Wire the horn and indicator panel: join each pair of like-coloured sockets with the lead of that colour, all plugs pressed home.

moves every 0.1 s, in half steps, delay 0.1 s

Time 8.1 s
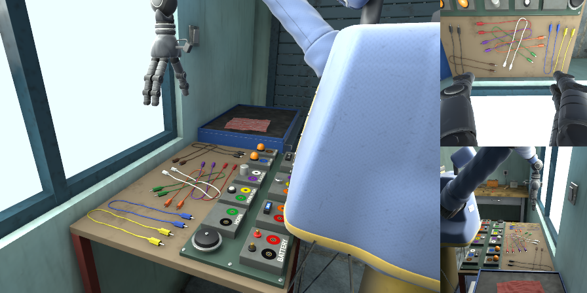C521 R459538462500600499456499410152t500408677i515590678m485590678e536432541

R501498497
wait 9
B495500501
B483499505
B468498510
B456498514
B449498516
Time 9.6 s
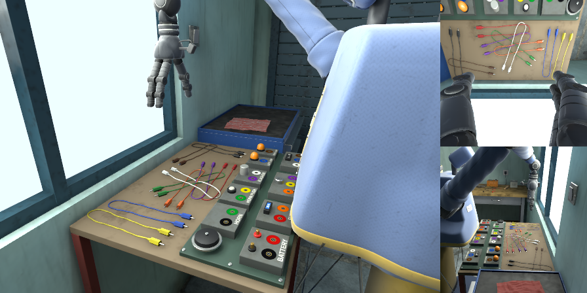C521 R465538457500600499457499410152t500408677i515590678m485590678e542431537

B449498516
B455498514
B465498511
B480499506
hold
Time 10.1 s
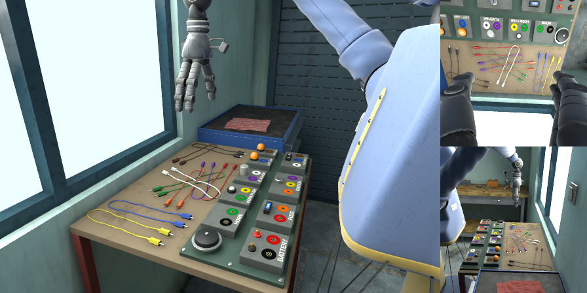C521 R487537439500600500463500407152t500408677i515590678m485590678e558432523

hold
hold
hold
hold
hold
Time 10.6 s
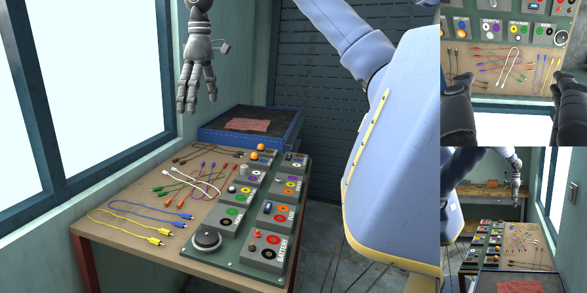C521 R487538439500600499463499407152t500408677i515590678m485590678e558431523

hold
hold
R501492497
R503478497e499484503
R503466497e497470503
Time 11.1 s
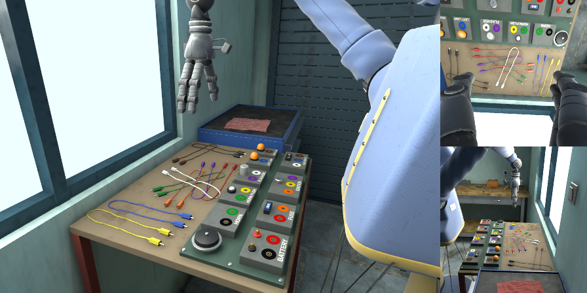C521 R487537439500600499463499407152t500408677i515590678m485590678e558430523

R503462497e497466503
R501472497e497476503
hold
R501496497
hold
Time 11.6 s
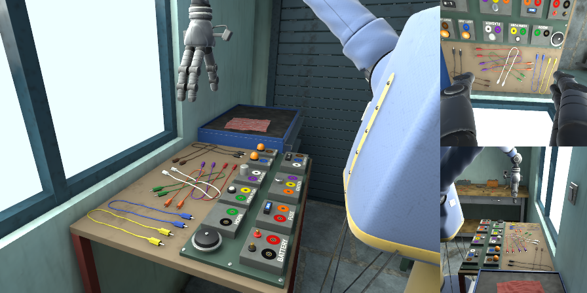C521 R487530439500600499463500407152t500408677i515590678m485590678e558424524

hold
hold
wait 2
R501500497
Re495498504
hold
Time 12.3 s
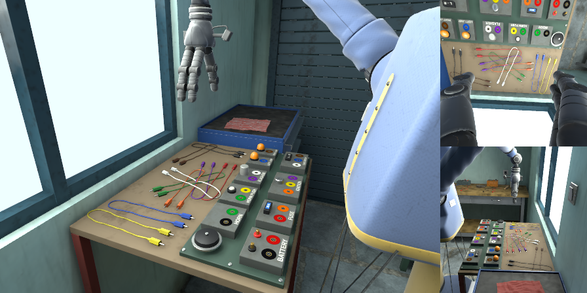C521 R487530439500600499463499407152t500408677i515590678m485590678e558424524

Re492496506
Re490496507
Re490492507
Re490494507
Re490492507
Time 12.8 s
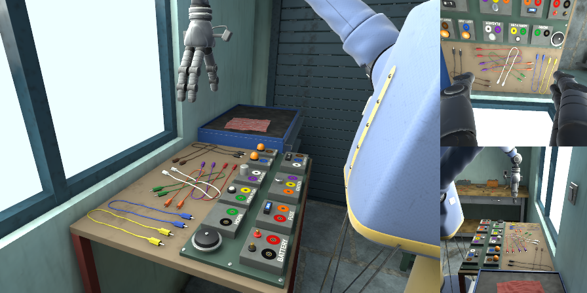C521 R487530439500600500463500407152t500408677i515590678m485590678e556421524

Re490492507
Re488490508
Re486488509
Re485488507
Re484488508
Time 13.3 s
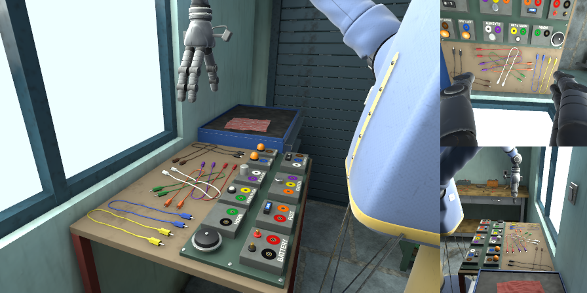C521 R487530439500600500463500407152t500408677i515590678m485590678e553417525

Re484486508
Re484484508
Re482486508
Re482486508
Re483486506
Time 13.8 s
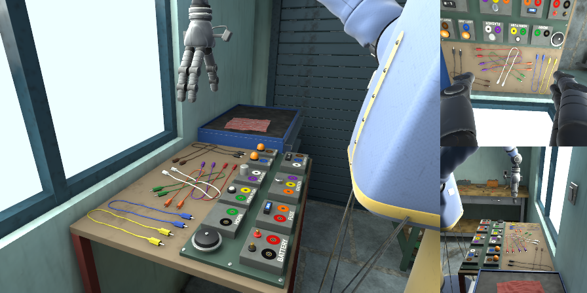C521 R487530439500600500463500407152t500408677i515590678m485590678e548412526

Re483486506
Re483486506
Re483486506
Re481488507
Re481486507
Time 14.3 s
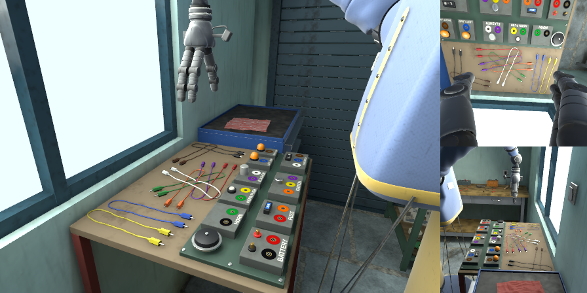C521 R487530439500600500463500407152t500408677i515590678m485590678e543407527

Re483484506
Re483486506
Re483488506
Re483488506
Re482488504
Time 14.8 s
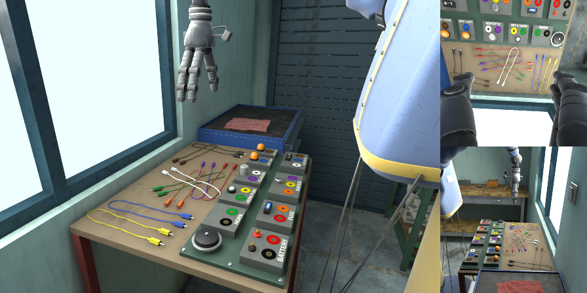C521 R487530439500600500463500407152t500408677i515590678m485590678e539403527

Re482486504
Re482486504
Re482486504
Re482486504
Re482488504
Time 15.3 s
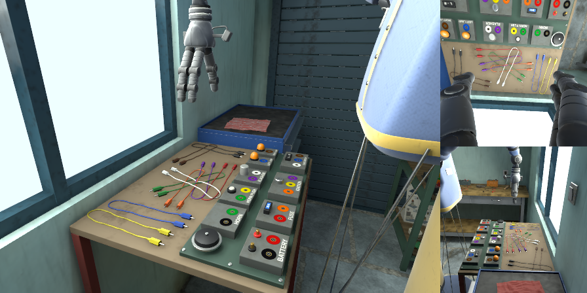C521 R487530439500600499463500407152t500408677i515590678m485590678e533397527

Re484488503
Re486488502
Re486490504
Re486490504
Re486490504
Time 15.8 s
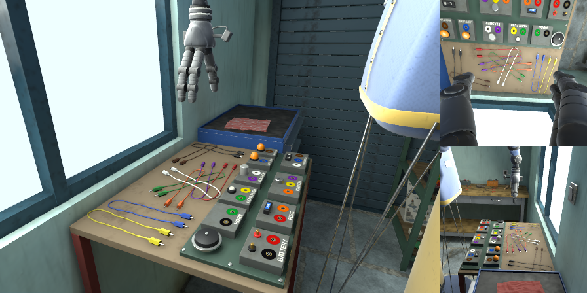C521 R487530439500600499463499407152t500408677i515590678m485590678e529394527

Re486490502
R501496497e486490502
Re486490502
Re487492501
Re490494502
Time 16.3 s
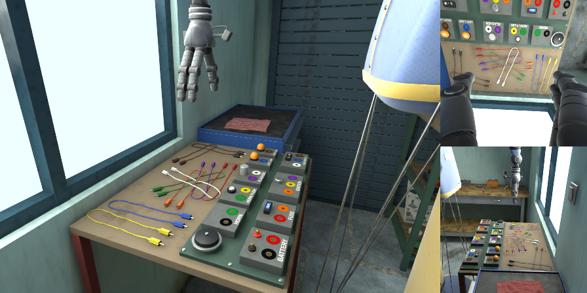C521 R487530439500600499463500407152t500408677i515590678m485590678e524389526

Re493496503
Re495496503
Re495496503
Re495498503
R503496497
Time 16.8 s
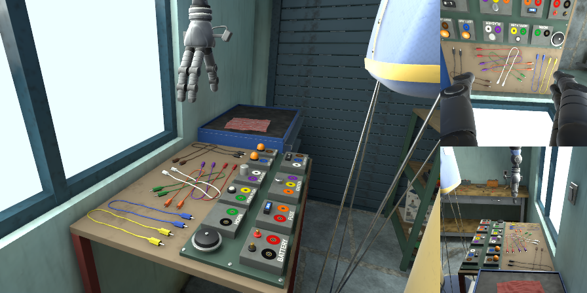C521 R487530439500600499463499407152t500408677i515590678m485590678e522388526

Re497500503
hold
hold
Re499502503
hold
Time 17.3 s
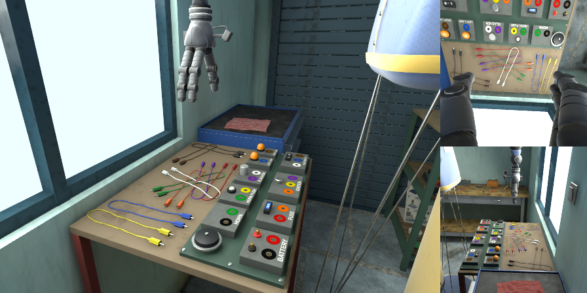C521 R487530439500600499463499407152t500408677i515590678m485590678e521387526

hold
hold
hold
R501496497
hold
R504500505500500496500
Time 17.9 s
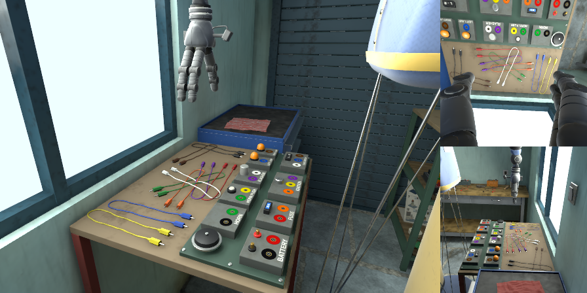C521 R487530439500600499463499407152t500408677i515590678m485590678e521387526

R508504518498500490500
R515514537491500476500
R522524556486500460500
R524538562483500459500
R520546552484500466500e505556529
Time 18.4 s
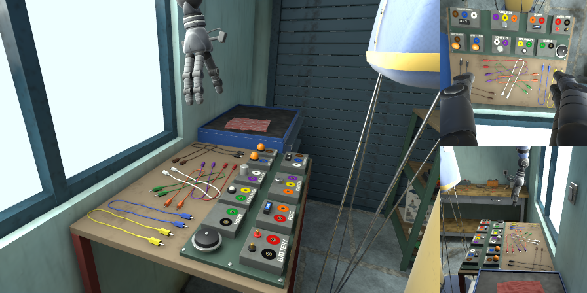C521 R492536451525596490463500407152t500408677i515590678m485590678e526396536

R513536529490500478500e498534510
R505518506e496518502
R505506497502500499500
R505502496
hold
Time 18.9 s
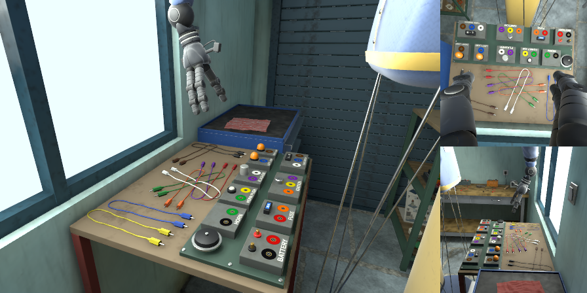C521 R494542455535593486463500407152t500408677i515590678m485590678e525401538

hold
hold
hold
hold
hold
hold
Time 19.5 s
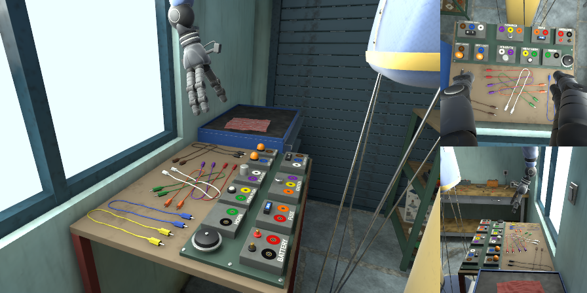C521 R494542455534593486463500407152t500408677i515590678m485590678e525401538

hold
R503496497
R502494495
hold
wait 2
B499499504
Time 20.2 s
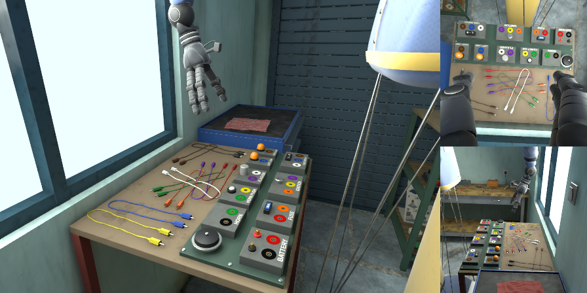C521 R494542455534593486463500407152t500408677i515590678m485590678e525401538

B499495515
B498490530
B497486544
B496482555
B495479563
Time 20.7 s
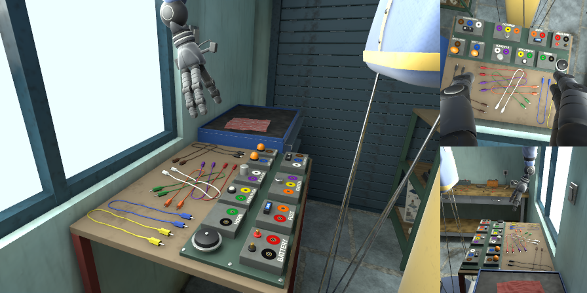C521 R490542442536593491476500403152t500408677i515590678m485590678e510401528

B495478569
B496478570
B496479567
B496480562
B496483553
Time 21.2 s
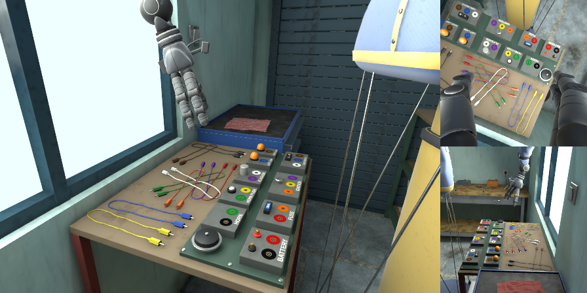C521 R487542416537593500501500400152t500408677i515590678m485590678e484401504

B497486543
B498491528
R504498498 B499496513
hold
hold
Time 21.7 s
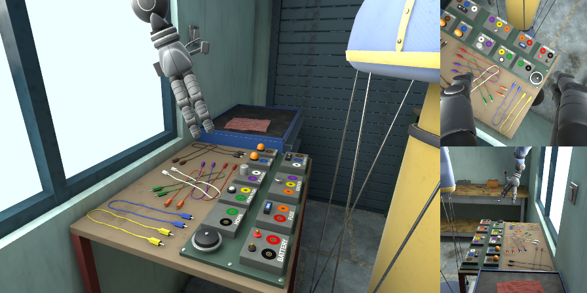C521 R488542407537593504510500401152t500408677i515590678m485590678e477401494

hold
hold
R502506508501502502500t500502500i500498500m500498500
R503516521502506504500t500511500i500489500m500489500
R504534538502516508500t500512500i500488500m500488500
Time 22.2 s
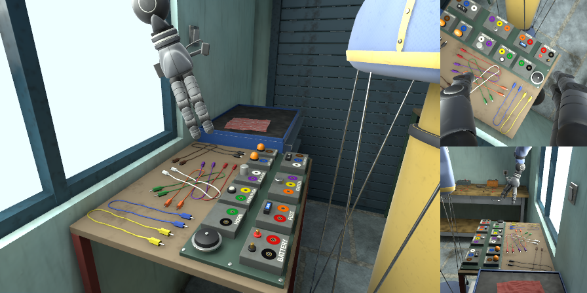C521 R488544410536593504508501400151t500412677i515586679m485586679e477402497

R504550556502528514500t500510499i500489499m500489499
R504562566504534518500t500508499i500490499m500490499e514542584
R503568569505538520500t500506500i500489500m500489500
R502572567505540520500t500506500i500488500m500488500e523582593
R502574565506540522500t500507500i500488500m500488500e526588589
